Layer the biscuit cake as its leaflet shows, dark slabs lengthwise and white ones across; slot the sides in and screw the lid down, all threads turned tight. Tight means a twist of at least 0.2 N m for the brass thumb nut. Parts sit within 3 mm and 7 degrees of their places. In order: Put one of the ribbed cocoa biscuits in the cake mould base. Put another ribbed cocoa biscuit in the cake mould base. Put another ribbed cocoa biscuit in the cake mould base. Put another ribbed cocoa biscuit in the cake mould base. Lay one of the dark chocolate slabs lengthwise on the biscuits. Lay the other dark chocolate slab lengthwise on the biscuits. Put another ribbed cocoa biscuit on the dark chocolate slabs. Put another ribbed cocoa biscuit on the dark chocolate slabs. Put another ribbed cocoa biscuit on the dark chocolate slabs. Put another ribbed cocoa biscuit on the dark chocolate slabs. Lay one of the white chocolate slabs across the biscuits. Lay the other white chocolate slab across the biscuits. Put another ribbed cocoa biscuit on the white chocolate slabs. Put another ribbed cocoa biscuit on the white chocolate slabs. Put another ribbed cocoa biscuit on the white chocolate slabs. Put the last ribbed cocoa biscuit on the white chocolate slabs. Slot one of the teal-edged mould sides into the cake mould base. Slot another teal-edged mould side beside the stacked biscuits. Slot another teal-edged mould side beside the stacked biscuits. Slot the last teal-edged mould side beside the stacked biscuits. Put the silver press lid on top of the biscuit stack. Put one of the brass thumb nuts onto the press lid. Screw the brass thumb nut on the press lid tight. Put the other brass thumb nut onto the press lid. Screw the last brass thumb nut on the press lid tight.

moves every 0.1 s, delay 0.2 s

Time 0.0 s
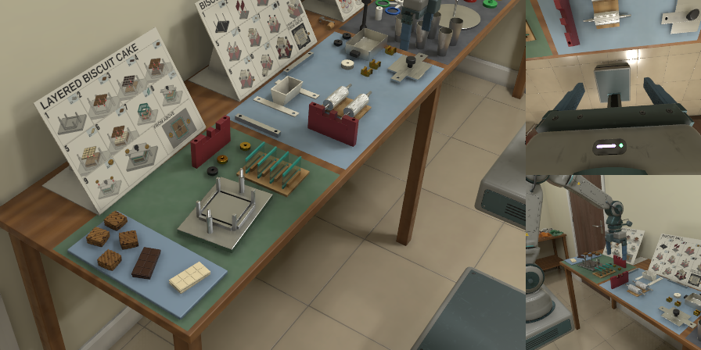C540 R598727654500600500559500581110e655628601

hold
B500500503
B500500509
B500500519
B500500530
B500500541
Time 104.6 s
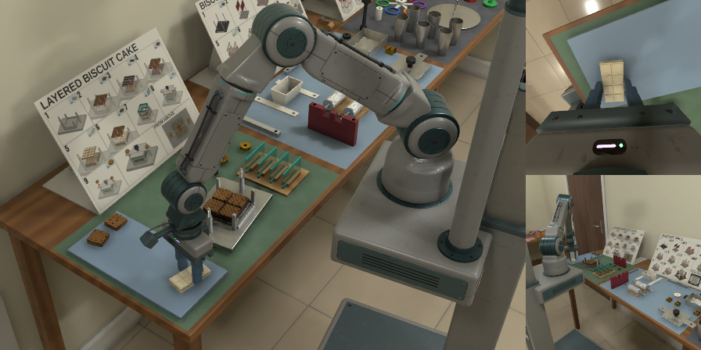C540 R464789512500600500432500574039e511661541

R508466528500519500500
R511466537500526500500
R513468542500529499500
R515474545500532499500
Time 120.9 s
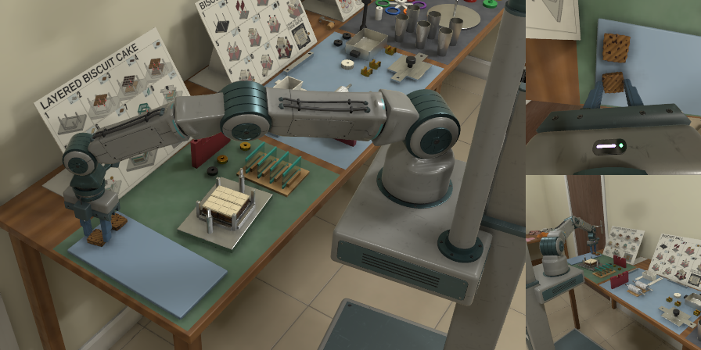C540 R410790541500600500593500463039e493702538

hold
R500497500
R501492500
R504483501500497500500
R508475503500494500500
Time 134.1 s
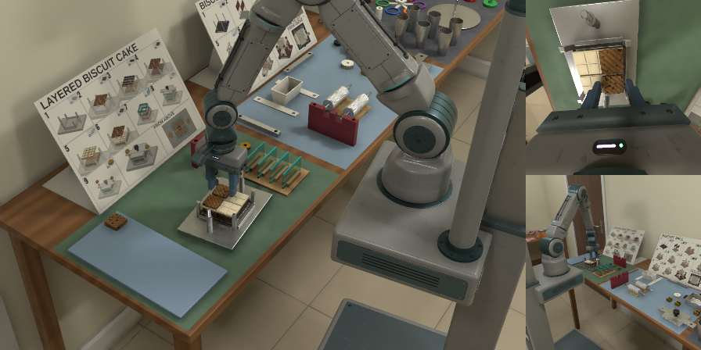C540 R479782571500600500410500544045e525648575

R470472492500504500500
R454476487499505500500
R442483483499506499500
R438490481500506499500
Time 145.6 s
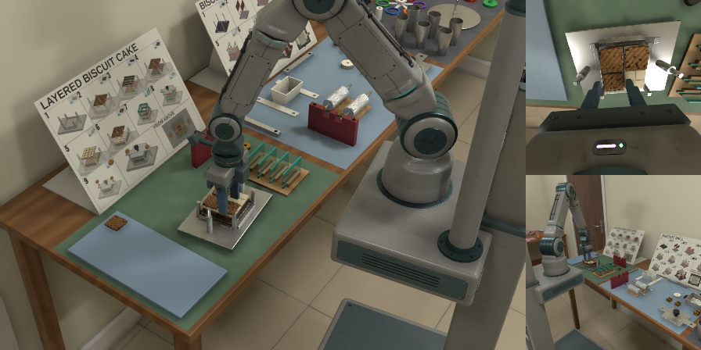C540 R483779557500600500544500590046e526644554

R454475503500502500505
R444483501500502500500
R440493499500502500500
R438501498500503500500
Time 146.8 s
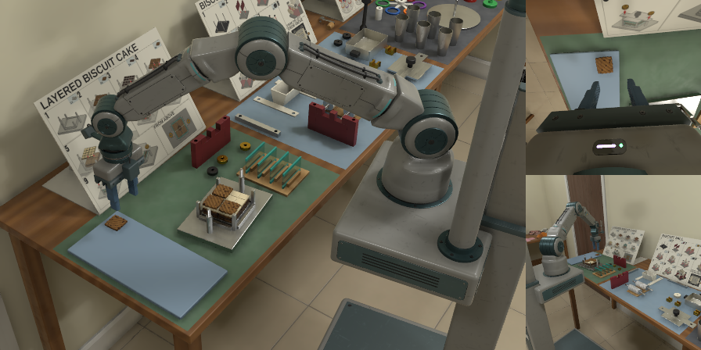C540 R423778555501600500555499584051e501675552

R495513499500501501500
R499507500
R500504500
hold
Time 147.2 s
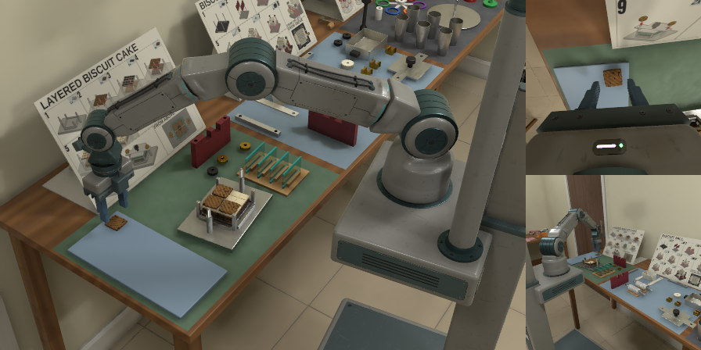C540 R418785555500600500557500582051e496686551

R500501500
hold
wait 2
R500504500500499500500
R500509500500497500500
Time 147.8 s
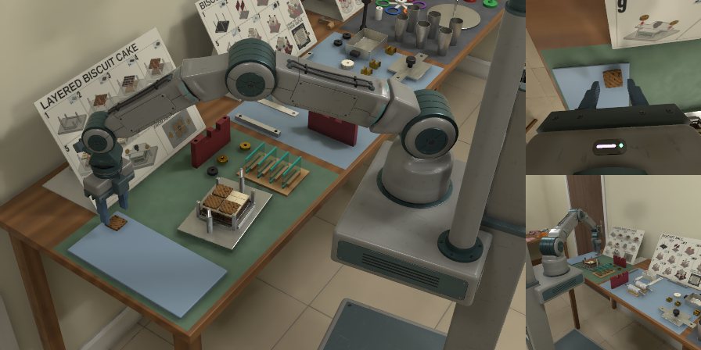C540 R418786555500600500557500582051e496686551

R500513500500497500500
R500512500500497500500
R500510500
R500506500
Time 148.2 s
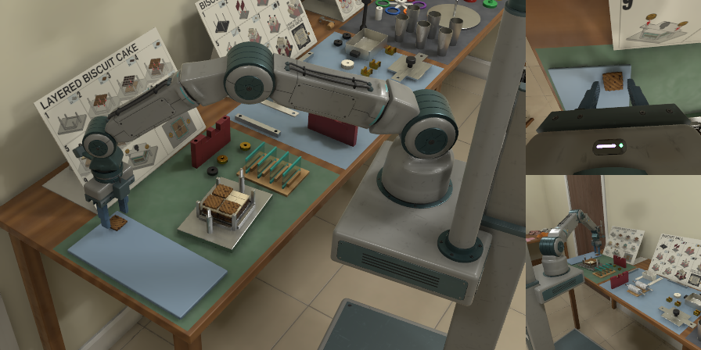C540 R418790555500600500554500584051e495688551

hold
R500500500
R500500500500500500484
hold
R500500500
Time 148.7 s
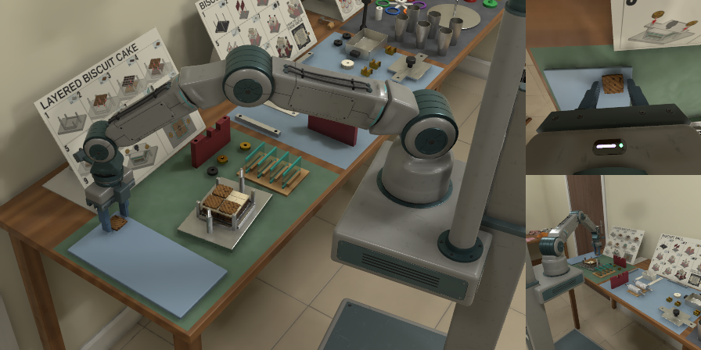C540 R418792555500600500553500585051e495690551

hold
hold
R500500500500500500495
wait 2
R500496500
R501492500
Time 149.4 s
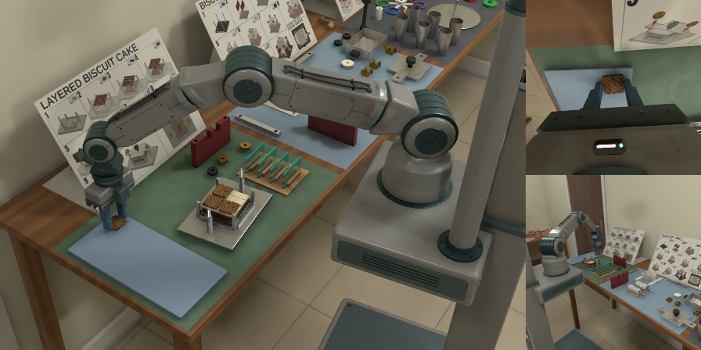C540 R418792555500600500553500585039e495691551

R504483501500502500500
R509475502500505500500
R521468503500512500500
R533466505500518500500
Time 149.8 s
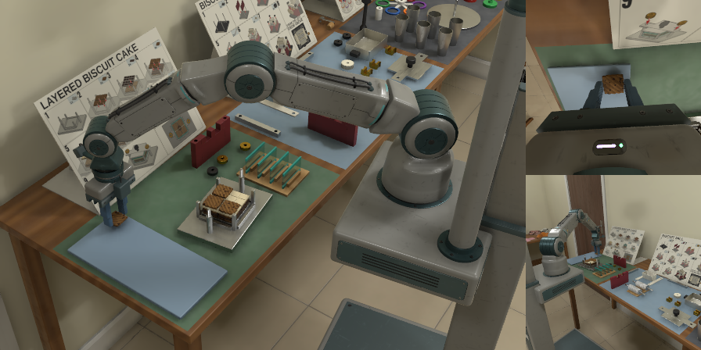C540 R418787555500600500555500584039e495688551

R543466508500525500500
R550470510500529499500
R555476511500532499500
R557481511500534499500
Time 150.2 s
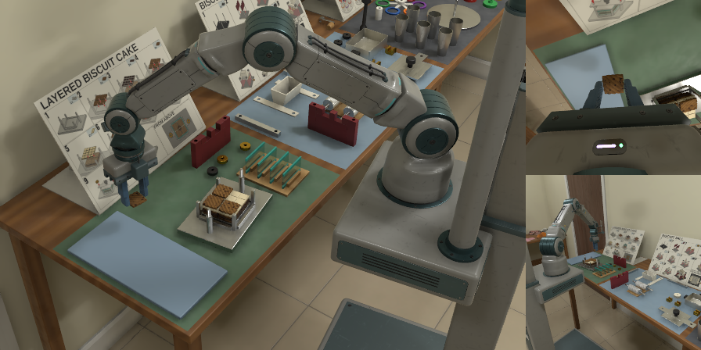C540 R433774557499600500576501565039e504669550

R558487511500535499500
R558493510500534499500
R559499510500534499500
R558503510500533500500
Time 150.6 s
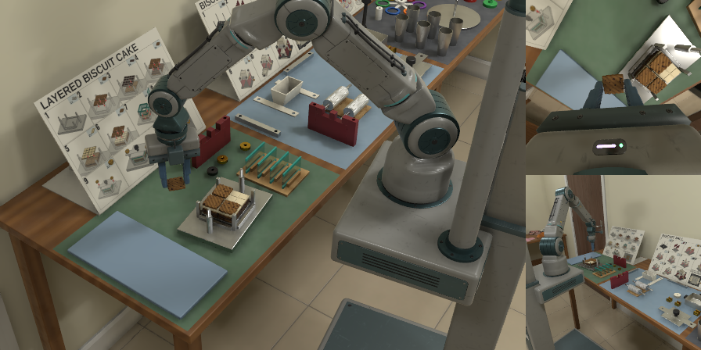C540 R456767561500600500598500522039e519651547

R555508509500531500500
R550511507500527499500
R540514504500522499500
R530514502500516499500
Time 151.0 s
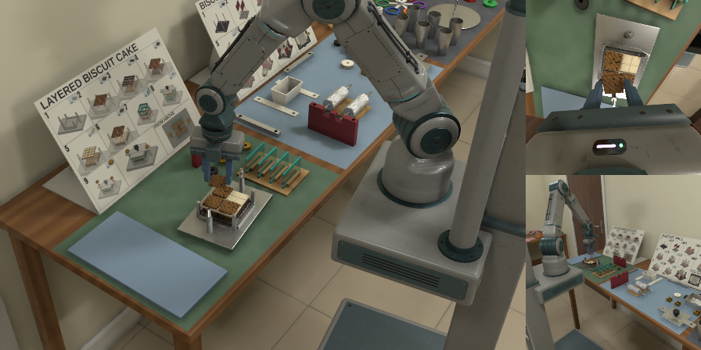C540 R480769565499600500597501476039e531641545

R518514502500510500500
R509512501500505500500
R504509500
R501505500
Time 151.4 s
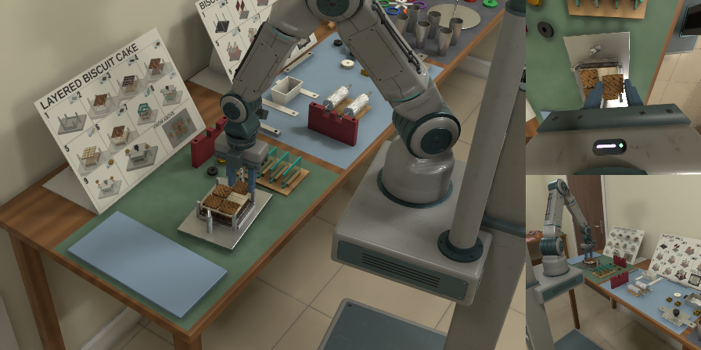C540 R491774565500600500590500456039e532640546

R500503500
hold
R500501500
hold
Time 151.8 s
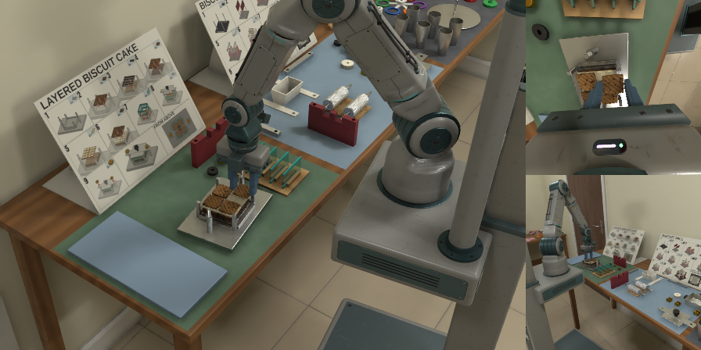C540 R491777565500600500590500456039e531641546

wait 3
R500504500
R500509500
R500511500
R500510500
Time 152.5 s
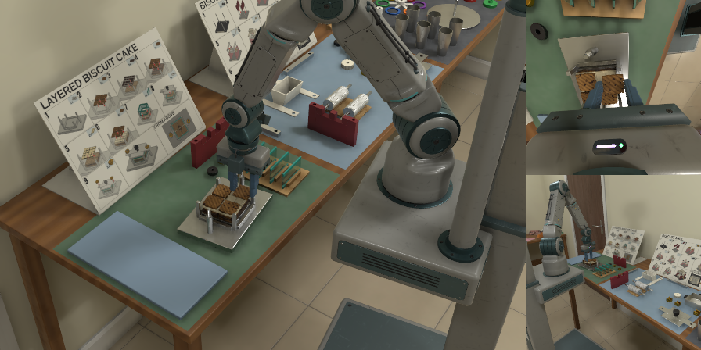C540 R491778565500600500590500456039e530642546

R500508500
R500506500
hold
hold
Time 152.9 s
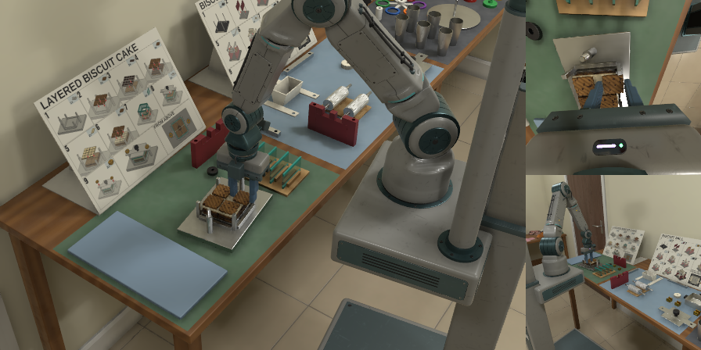C540 R491782565500600500590500456039e527644547

R500501500500500500510
R500501500500500500506
hold
hold
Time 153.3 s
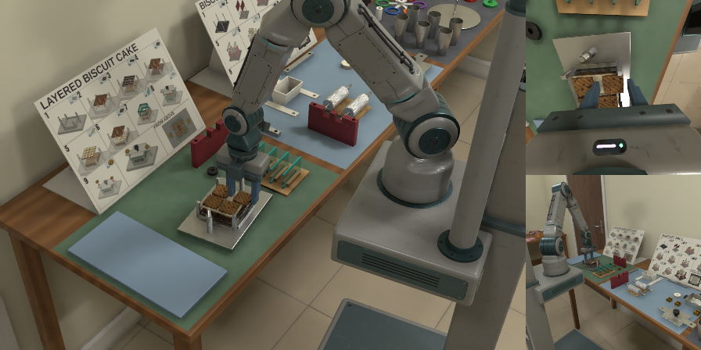C540 R491782565500600500590500456049e526644547

hold
R500499500501500501500
R500499500501500503500
R501498499502500505500
R501498500503500507500
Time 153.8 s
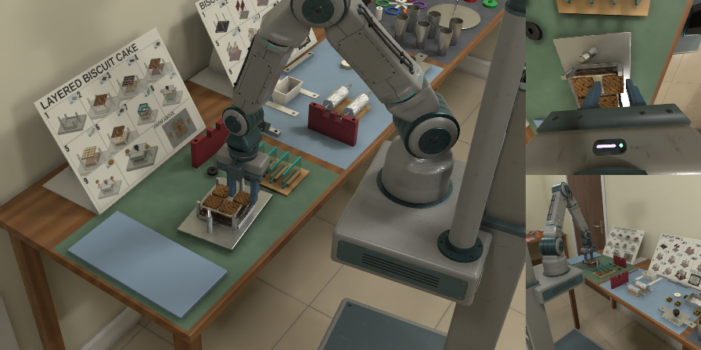C540 R491782565499600501590501456045e526644547

R500498500504500507500
R500498501503500505500
R500499500502500503500
R500499500501500502500
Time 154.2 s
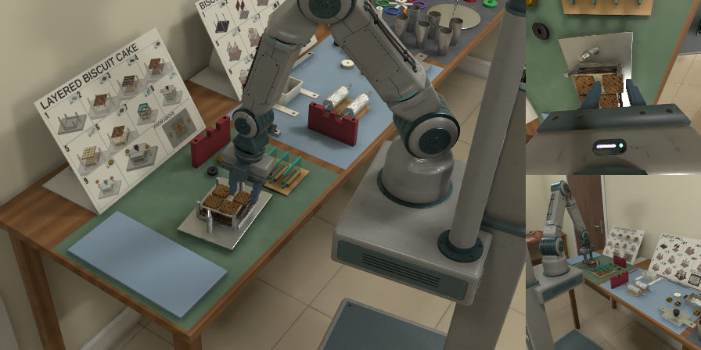C540 R491781565490599505589511456045e529642547

R498500501
R495500502
R493500503
R493500503
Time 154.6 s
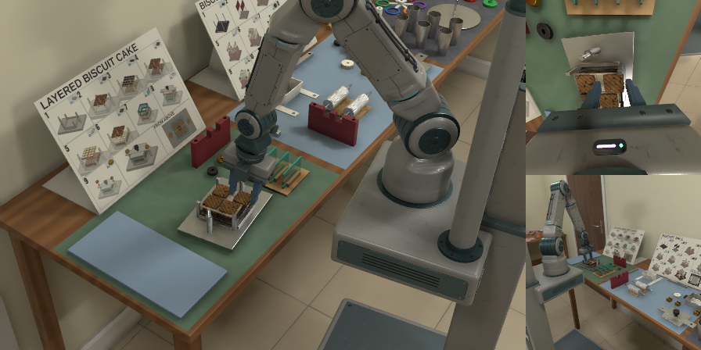C540 R491781566488599506589514457045e530642547

R494500503
R496500503
hold
R499500501
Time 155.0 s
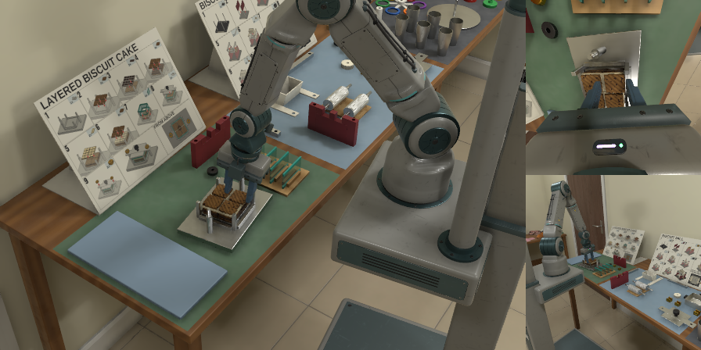C540 R488781567488599506589514457045e529643547

hold
hold
hold
R501498499
R501497499
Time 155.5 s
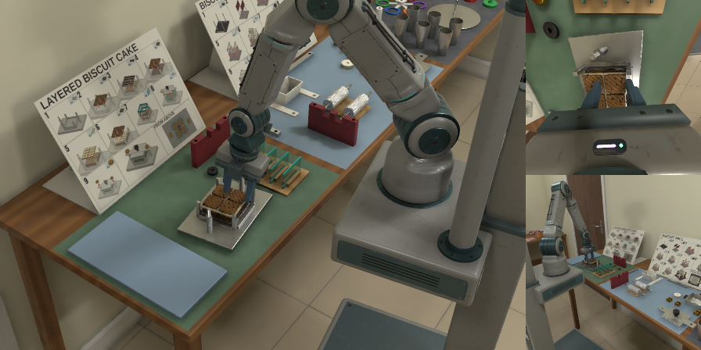C540 R488781567488599506589514457045e528643548

R501495500
R501492501
R502485506
R504479513499501500500
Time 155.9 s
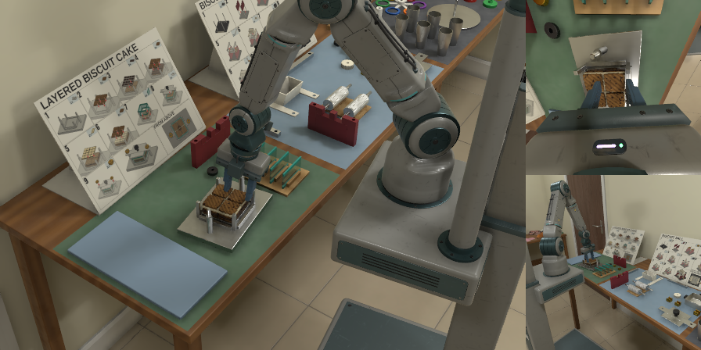C540 R488780567488599506589514457045e529642547

R508477527499503498500
R511478541498504497477
R512483551498503496500
R513490556497503495500
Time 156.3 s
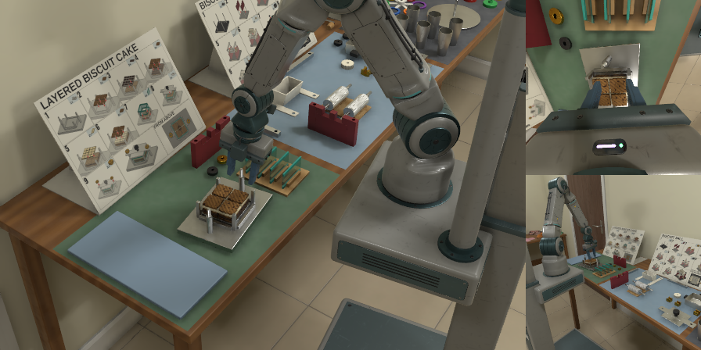C540 R491771575489599506588512454045e535638548

R513501556497503494500
R511509552498504494500
R510514544498504496500
R508515534499503498500
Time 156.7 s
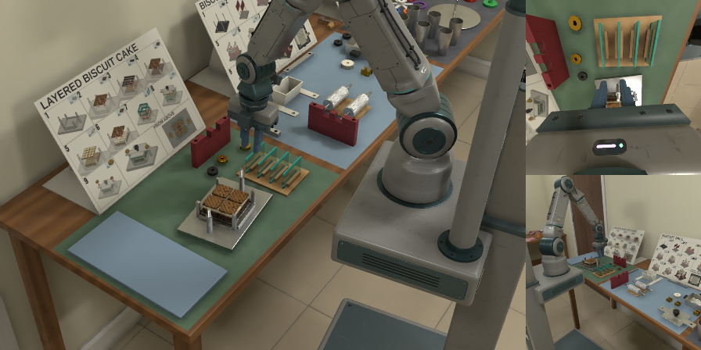C540 R495768594495600502587505451022e536638559

R506514521500502499500
R503512510500501499500
R501508503
R500504501
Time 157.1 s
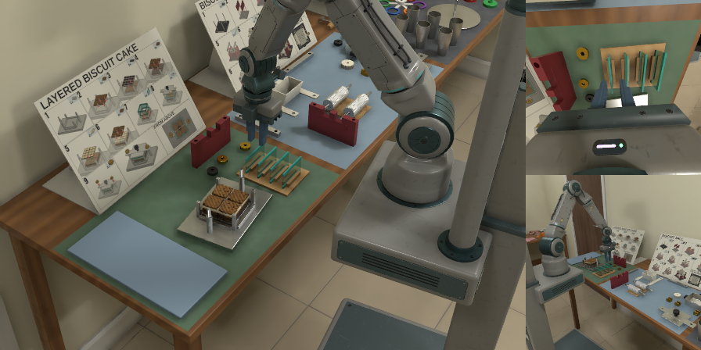C540 R499775609500600500584500446022e530643569

R500502500
hold
R500501500
hold
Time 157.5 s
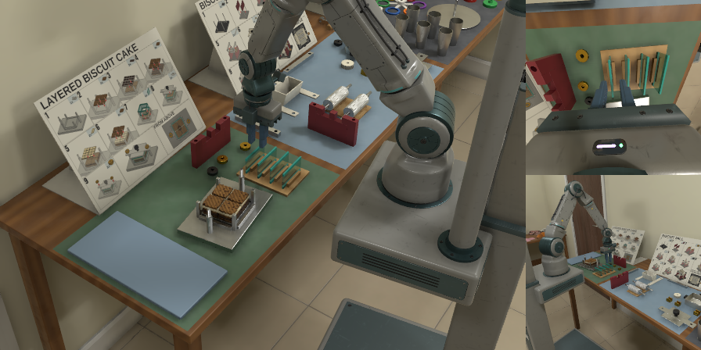C540 R499776610500600500584500446022e529644571

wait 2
R498504501
R496509501
R497512501
R499513501
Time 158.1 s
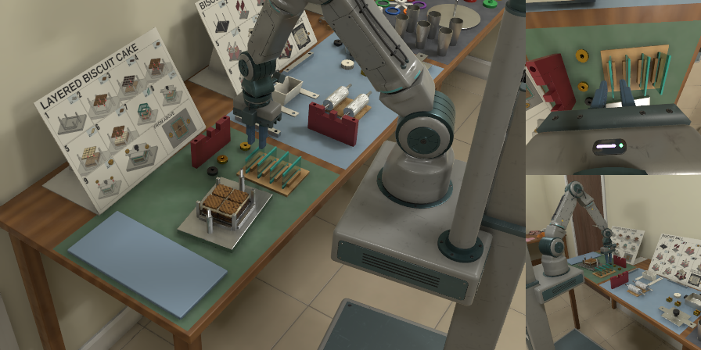C540 R499778610500600500584500446022e528645571

R500510501
R499506500
hold
hold
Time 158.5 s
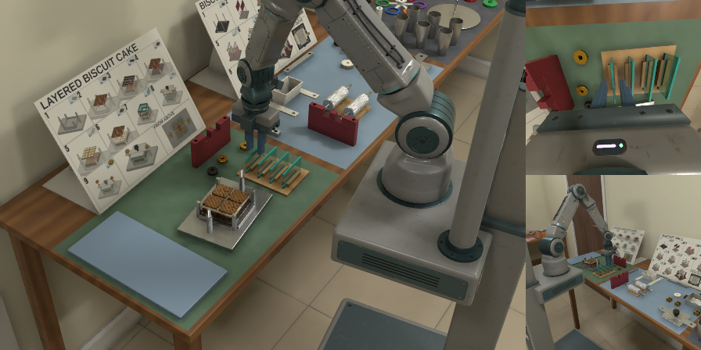C540 R498782610500600500584500446022e525648573

R501500500500500500478
hold
R500500500
hold
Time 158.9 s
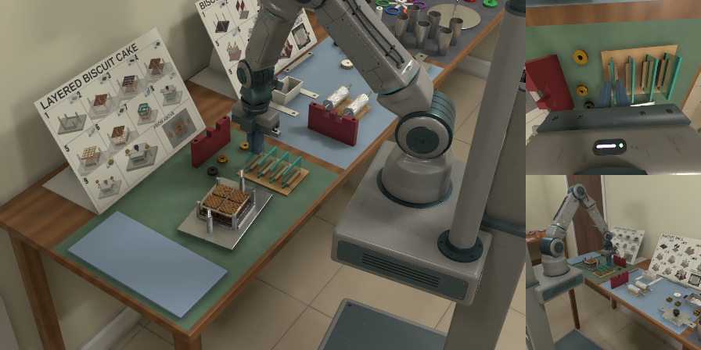C540 R498783610500600500584500446003e525648573

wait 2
R500497500
R500492500
R500482500
R500473499
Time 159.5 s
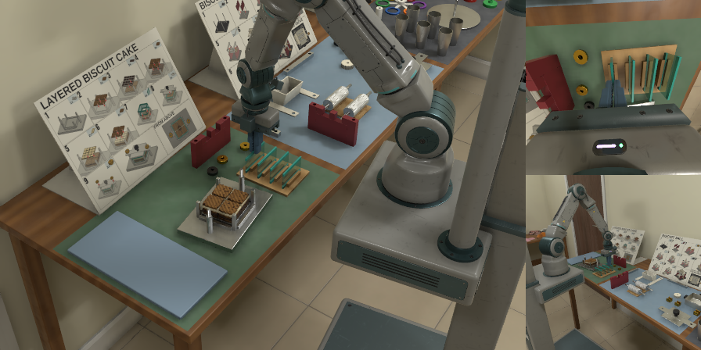C540 R498782610500600500584500446003e525648573

R497463495
R493459488499499500500
R483461475499497501500
R475468463498496501500
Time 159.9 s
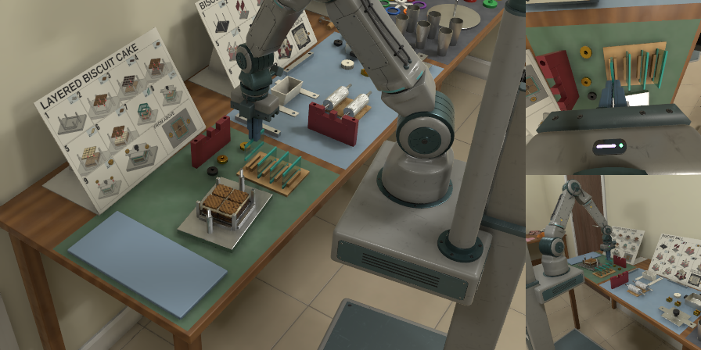C540 R497770609500600500584500446003e531643568

R468479454497495501500
R465490450497495501500
R465500449497496502500
R468506450497496502500
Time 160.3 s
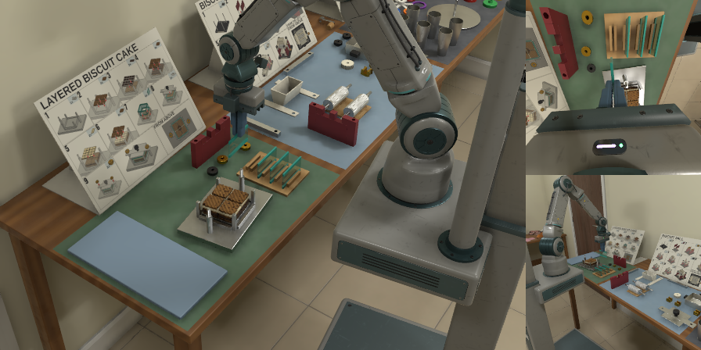C540 R486758593498600497587500452003e537637559

R474510456
R479513465498498501500
R487514478
R494513490
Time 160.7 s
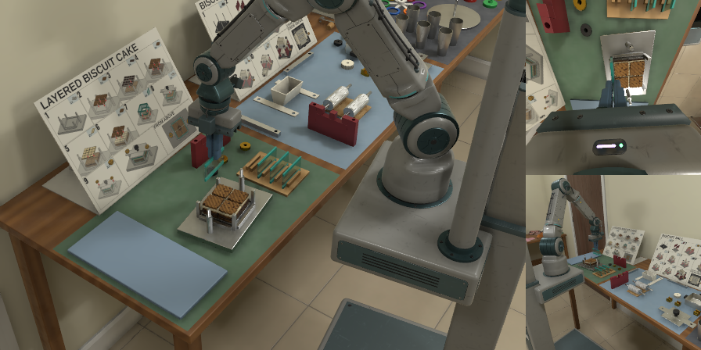C540 R474761574497600494590500456003e533640552

R499509497
R500506499
hold
R500502500
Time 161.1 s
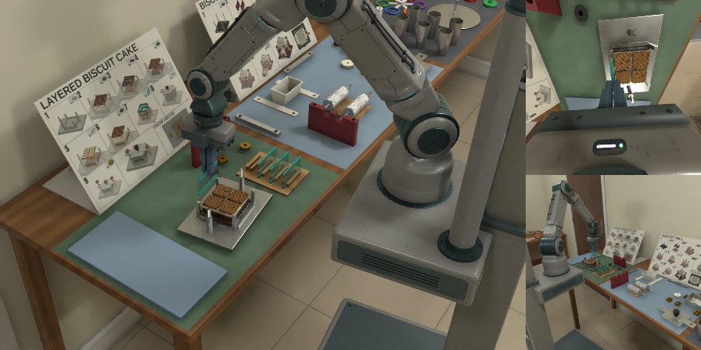C540 R471766570497600493590500456003e529643550

hold
hold
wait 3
R500503501500500499500
R501505502
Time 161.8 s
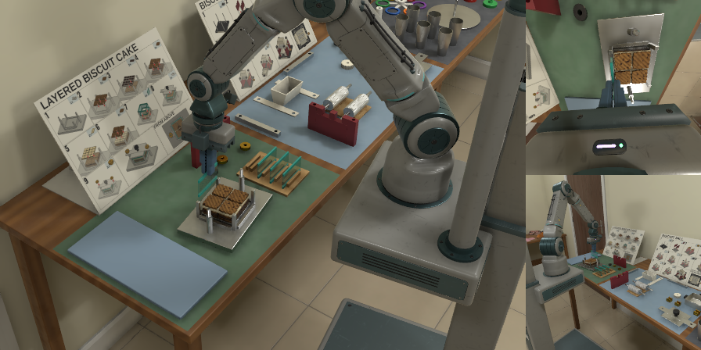C540 R471766570497600493590500456003e528643550

R500506501499500499500
R501504500
R501502501
R501501502501500500500
